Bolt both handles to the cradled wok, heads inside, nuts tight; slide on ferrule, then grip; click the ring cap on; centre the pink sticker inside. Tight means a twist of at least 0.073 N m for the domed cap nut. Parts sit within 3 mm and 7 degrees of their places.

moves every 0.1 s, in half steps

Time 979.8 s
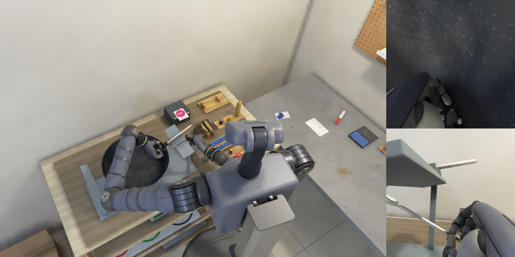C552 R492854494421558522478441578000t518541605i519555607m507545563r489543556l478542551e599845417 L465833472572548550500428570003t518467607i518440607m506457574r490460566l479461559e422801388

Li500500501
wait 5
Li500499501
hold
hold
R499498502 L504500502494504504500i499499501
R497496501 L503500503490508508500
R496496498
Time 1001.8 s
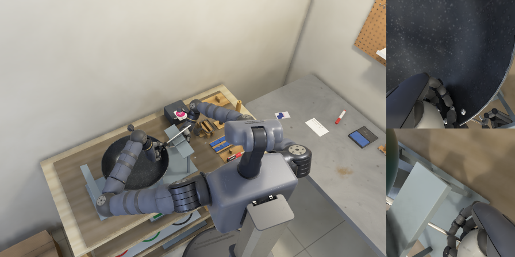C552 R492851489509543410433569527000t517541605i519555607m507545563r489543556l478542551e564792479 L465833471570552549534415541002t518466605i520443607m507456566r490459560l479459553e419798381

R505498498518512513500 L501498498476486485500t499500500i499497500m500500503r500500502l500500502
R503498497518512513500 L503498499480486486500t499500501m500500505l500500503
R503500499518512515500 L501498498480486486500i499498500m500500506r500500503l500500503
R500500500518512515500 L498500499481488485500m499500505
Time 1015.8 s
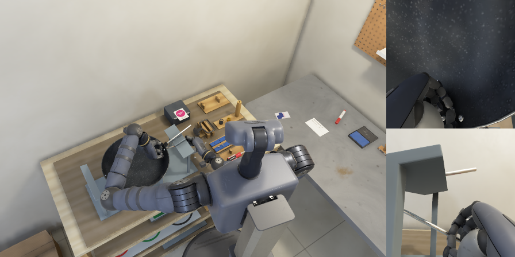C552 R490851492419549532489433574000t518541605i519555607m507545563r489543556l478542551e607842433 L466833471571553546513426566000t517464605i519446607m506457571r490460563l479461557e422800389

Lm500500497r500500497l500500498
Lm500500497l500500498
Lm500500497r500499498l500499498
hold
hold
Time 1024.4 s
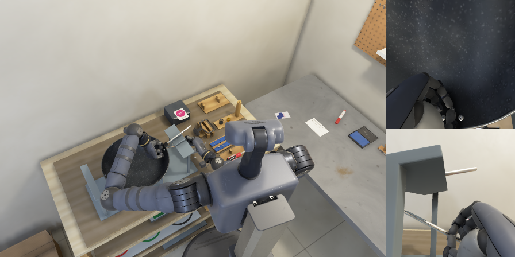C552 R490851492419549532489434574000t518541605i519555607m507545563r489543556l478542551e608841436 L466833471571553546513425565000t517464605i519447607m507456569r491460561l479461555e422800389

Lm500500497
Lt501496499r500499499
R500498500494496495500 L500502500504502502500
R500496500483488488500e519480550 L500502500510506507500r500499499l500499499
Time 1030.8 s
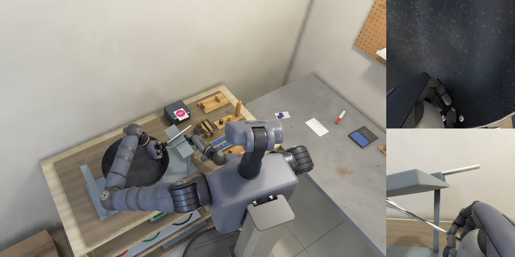C552 R490851492420555523481441578000t518541605i519556607m507545563r489543556l478542551e611838444 L465833471571553546513425565003t518466606i518440608m507456572r490460564l478461558e421800388

R499502497518512513500 L502502501
hold
hold
Li499499501
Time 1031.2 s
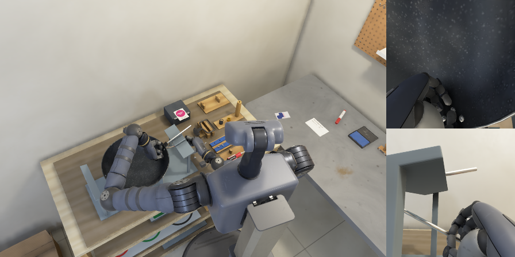C552 R490851492419549531489434574000t518541605i519556607m507545563r489543556l478542551e609841437 L465833471571553546513425565003t518466606i518440607m507456572r490460564l478461558e421800388

hold
hold
Lt500500501
hold
hold
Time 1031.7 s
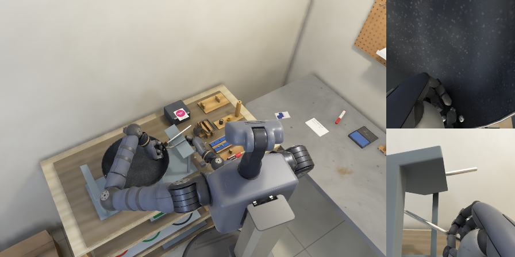C552 R490851492419549531489434574000t518541605i519556607m507545563r489543556l478542551e609841437 L465833471571553546513425565003t517466606i518440608m507456572r490460564l478461558e421800388

L502500501499502502500t500501500i499498501
hold
hold
Lt500496500i500505500m499500503r500500502l501500502
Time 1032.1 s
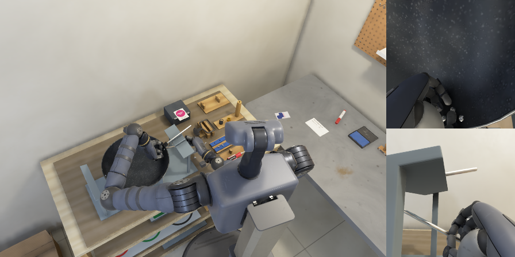C552 R490851492419549531489434574000t518541605i519556607m507545563r489543556l478542551e609841437 L465833471571554545514426566004t517467606i518439608m507456572r490460564l478461558e422800389

L502502501
L504502502t500500501i501505500
Lt500502500i500505500
Li501505500
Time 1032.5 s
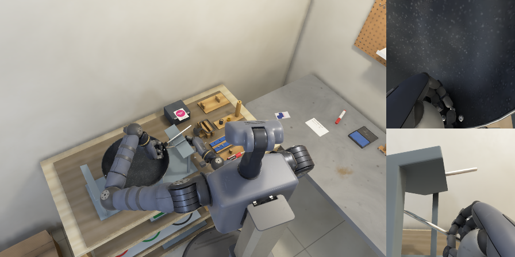C552 R490851492419549531489434574000t518541605i519556607m507545563r489543556l478542551e609841437 L465833471571554546514426565000t517466606i519446608m506456574r490459566l479461560e422800389

Lt500501500i500500499
Lt501497499i501501498m500500498r500500499l500500499
Lt501496499i500501498m500500497r500500497l500500497
Li500503499
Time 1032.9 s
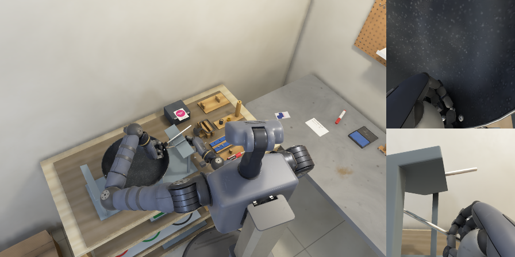C552 R490851492419549531489434574000t518541605i519556607m507545563r489543556l478542551e609841437 L466833471571553546514426565000t517465605i519446607m506456572r490459564l479461558e422800389

Lm500500497r500500497l500500497
Lm500500497r500500497l500500498
Lm500500497l500499498
Lm500500497r500499497l500499498
hold
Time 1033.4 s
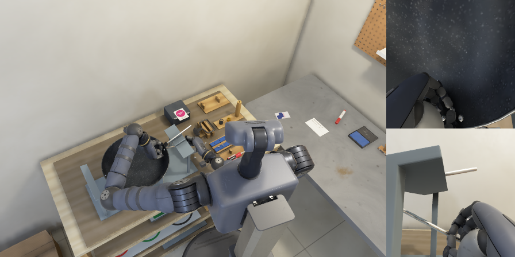C552 R490851492419549531489434574000t518541605i519556607m507545563r489543556l478542551e609841437 L466833471571553546514426565000t517465606i519446607m506456568r490459560l478460554e422800389

Lm500500497l500499499
R500500500496498498500 L502502501502502501500
R500498500486492492500e513484534 L502502501508506506500
R500496500476484485500 L503502499515510511500
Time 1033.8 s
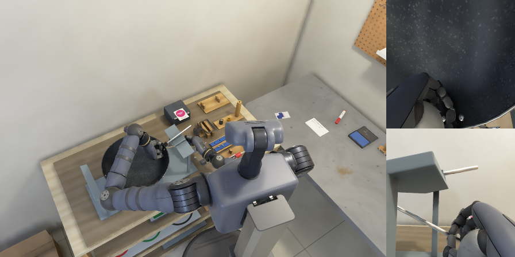C552 R490851492420554525483440578000t518541605i519556607m507545563r489543556l478542551e610839440 L466833471571554546518423562000t518465605i519446607m506456565r490459559l478459553e421800389

R500496500471480481500 L502502501517510512500
R498498499471480481500 L500502500517510512500
R498498499470480478500 L500502500518512513500
R498498499465476475500 L500502500522514514500
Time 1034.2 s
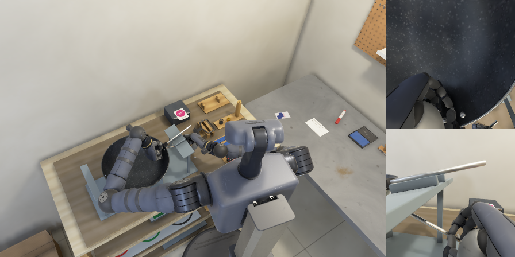C552 R490852491428569500463461584000t518541605i519556607m507545563r489543556l478542551e614828460 L465833471570554547530418549000t518465605i519446607m506456565r490459559l478459553e420799385

R498496499460474473500 L502502501525516518500
R500496500458474472500 L502502501525516518500
R500496500465478475500 L502502501522514514500
R499496502473482481500e469398565 L502500501517512512500
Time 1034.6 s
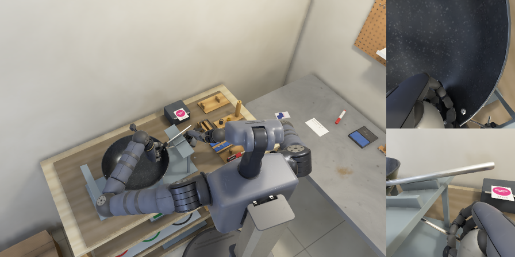C552 R491852490444577469444493582000t518541605i519556607m507545563r489543556l478542551e611805481 L465834471568554549545416531000t518465605i519446607m506456565r490459559l478459553e419797381

R498496499476484485500 L500500500513510510500
R497496501476486485500 L502500501514508508500
R499498502477486483500e455414532 L503500499514508508500
R499496502479486484500e458434520 L502500501513508510500
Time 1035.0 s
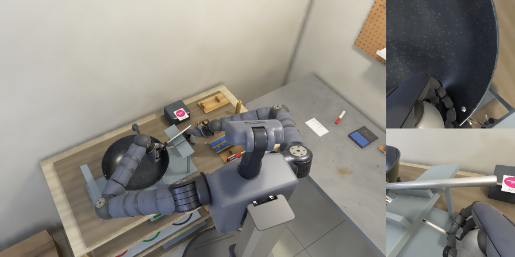C552 R491852490458576451436513575000t518541605i519556607m507545563r489543556l478542551e603785490 L465834471568554550552417519000t518464605i519446607m506456565r490459559l478459553e419797378

R498498504477486483500e464472508 L500500500515510511500t499497499i501504498r499499499
R498498504471482481500e469518495 L500500500518512513500
R500500500465478475500t504523484 L502500501522514514500
R501500498463476475500 L502500501522514514500
